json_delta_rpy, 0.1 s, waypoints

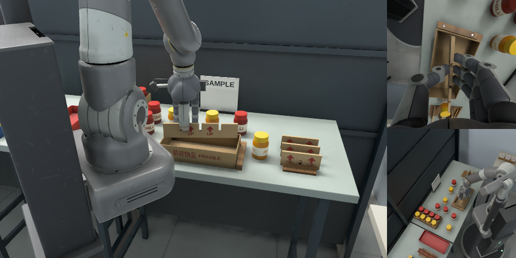R 344 175 116, 6 8 -99, 58 81 10, 2, tips 0 -15 175, 30 11 178, 0 11 178, -30 11 178. Camera -133 -603 591, 48 74 -48, 83 -55 -1

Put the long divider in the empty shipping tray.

{"arm": {"position": {"x": 1.6, "y": -2.1, "z": -3.1}, "grip": 0.00, "thumb": {"thumb_x": 0.0, "thumb_y": 10.2, "thumb_z": -4.1}, "index": {"index_x": 0.0, "index_y": -5.0, "index_z": -2.0}, "middle": {"middle_x": 0.0, "middle_y": -5.0, "middle_z": -2.0}, "ring": {"ring_x": 0.0, "ring_y": -5.0, "ring_z": -2.0}}}
